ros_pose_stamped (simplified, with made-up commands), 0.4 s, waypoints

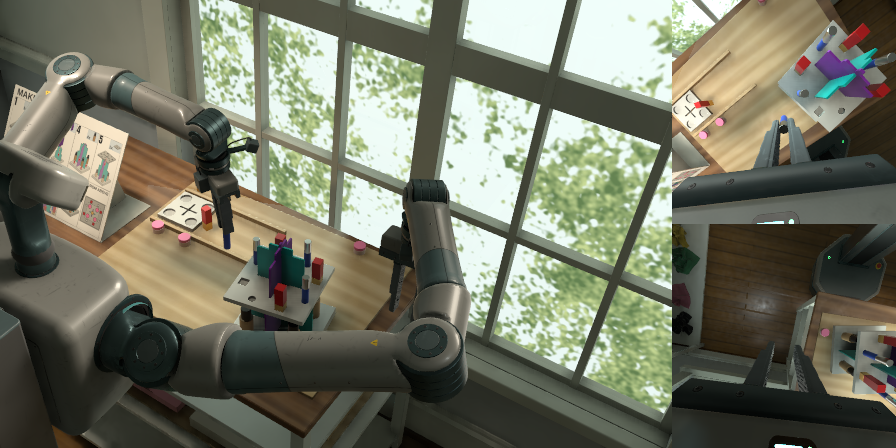R 492 -481 278, -10 -1 -99, 0 100 -1, 36. L 517 -26 266, 9 -4 -100, -50 -87 -1, 15. Base. Camera -517 -853 1372, 68 36 -64, 50 -86 5
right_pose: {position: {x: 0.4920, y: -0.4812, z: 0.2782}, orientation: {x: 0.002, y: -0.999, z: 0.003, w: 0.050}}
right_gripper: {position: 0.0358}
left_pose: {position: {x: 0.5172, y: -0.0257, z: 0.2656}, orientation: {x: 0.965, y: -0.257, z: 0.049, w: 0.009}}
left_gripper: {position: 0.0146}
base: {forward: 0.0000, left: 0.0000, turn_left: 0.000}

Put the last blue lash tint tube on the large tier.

right_pose: {position: {x: 0.4922, y: -0.4815, z: 0.2780}, orientation: {x: 0.002, y: -0.999, z: 0.003, w: 0.050}}
left_pose: {position: {x: 0.4473, y: -0.1086, z: 0.2761}, orientation: {x: 0.965, y: -0.257, z: 0.044, w: 0.011}}
left_gripper: {position: 0.0091}
